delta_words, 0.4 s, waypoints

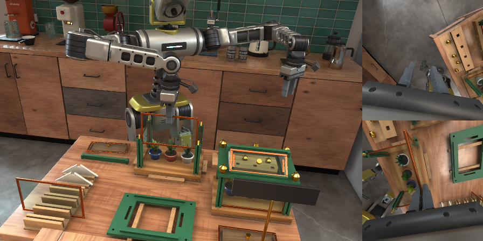R -20 486 948, 0 100 -1, -13 -1 -99, 4. L 474 455 1183, 0 100 0, -78 0 -63, 36. Base. Camera 735, 2 46 89, 100 -5 0

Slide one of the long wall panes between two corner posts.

R down 58 tipaway 0 close 4
